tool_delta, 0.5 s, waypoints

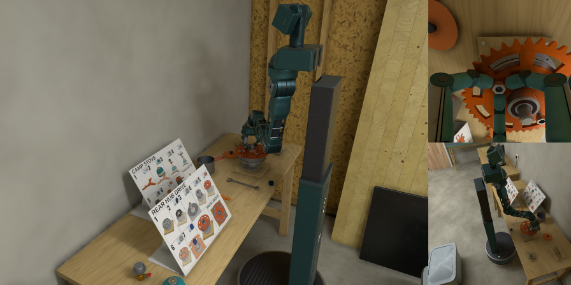R 199 864 1779, 0 100 0, 52 0 -85, 22, tips 0 -20 136, 16 9 136, -16 10 135. Base. Camera 996, -1 42 91, 100 2 0

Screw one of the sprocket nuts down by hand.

R500500491500500500502t500499501i501501501m499501501 B500500500
